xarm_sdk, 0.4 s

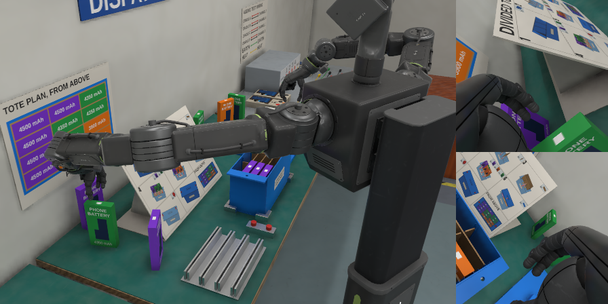R 483 -198 304, 0 0 -100, 65 76 0, 36, tips 12 15 105, 20 64 105, 5 64 106, -8 34 55, -18 32 50. L 478 544 191, -1 0 -100, -70 71 0, 47, tips 12 -9 105, 20 -69 105, 5 -69 106, -8 -33 55, -18 -33 50. Base. Camera -526 841 839, 71 -53 -47, -59 -80 2
right.set_servo_cartesian([482.9, -198.2, 303.5, 179.8, 0.0, 139.4])
right.set_gripper_position(383)
right.move_thumb(12.4, 14.8, 104.5)
right.move_index(19.8, 63.8, 105.4)
right.move_middle(5.1, 63.5, 105.6)
right.move_ring(-8.0, 33.7, 55.2)
right.move_little(-18.1, 32.4, 49.7)
left.set_servo_cartesian([478.4, 543.6, 190.8, 179.8, -0.2, -135.5])
left.set_gripper_position(495)
left.move_thumb(12.2, -9.4, 104.5)
left.move_index(20.0, -69.1, 105.2)
left.move_middle(4.9, -68.8, 105.6)
left.move_ring(-8.0, -33.3, 54.9)
left.move_little(-18.0, -32.8, 49.9)
base.move(0.0, 0.0, 0.0)

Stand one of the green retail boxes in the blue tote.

right.set_servo_cartesian([482.6, -198.3, 303.7, 179.8, 0.0, 139.4])
right.move_thumb(12.5, 14.8, 104.5)
right.move_little(-18.0, 32.4, 49.8)
left.set_servo_cartesian([478.1, 543.2, 157.6, 179.8, -0.3, -136.0])
left.set_gripper_position(382)
left.move_thumb(12.2, -15.4, 104.5)
left.move_index(20.0, -63.9, 105.2)
left.move_middle(4.9, -63.5, 105.6)
left.move_ring(-8.0, -33.3, 55.0)
left.move_little(-17.8, -32.7, 49.7)
